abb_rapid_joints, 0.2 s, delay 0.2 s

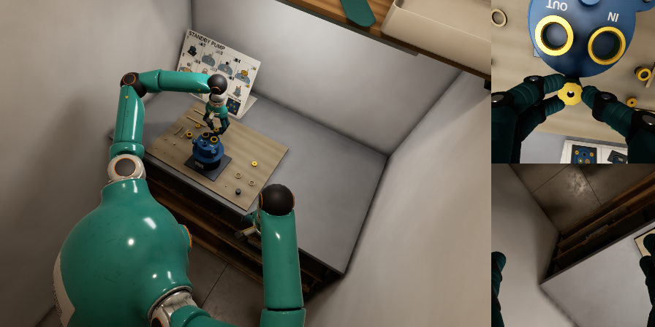R joints -5 140 77 104 -39 104 154, 325 -181 358, 0 0 -100, 0 100 0, 126, tips 0 -75 146, 12 74 147, -12 74 147. L joints 115 95 -74 105 -72 97 164, 465 361 187, 0 -1 -100, -61 80 -1, 14, tips 0 16 145, 12 -15 146, -12 -15 146. Torso joints 399. Base. Camera 72 -377 1145, 36 45 -82, 87 -49 11
T_ROB_R: MoveAbsJ [-5.2,140.3,76.6,103.9,-38.7,104.0,154.1], vmax, fine, tool0;
T_ROB_R: g_MoveTo 126.1;
T_ROB_R: Set_thumb [0.0,-74.9,145.6];
T_ROB_R: Set_index [11.5,73.6,146.7];
T_ROB_R: Set_middle [-11.5,73.6,146.7];
T_ROB_L: MoveAbsJ [115.1,95.4,-74.4,104.6,-72.0,96.9,164.2], vmax, fine, tool0;
T_ROB_L: g_MoveTo 13.7;
T_ROB_L: Set_thumb [0.0,15.7,145.1];
T_ROB_L: Set_index [11.5,-15.5,146.2];
T_ROB_L: Set_middle [-11.5,-14.7,145.8];
Set_torso [399.2];
Set_base [0.0,0.0,0.0];

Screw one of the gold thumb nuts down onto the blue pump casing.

T_ROB_R: MoveAbsJ [-5.2,140.4,76.6,103.8,-38.7,104.1,154.1], vmax, fine, tool0;
T_ROB_L: MoveAbsJ [113.7,95.1,-72.9,104.4,-72.2,97.3,146.2], vmax, fine, tool0;
T_ROB_L: g_MoveTo 0.0;
T_ROB_L: Set_thumb [0.0,4.3,140.6];
T_ROB_L: Set_index [11.5,-5.0,142.5];
T_ROB_L: Set_middle [-11.5,-8.0,143.6];
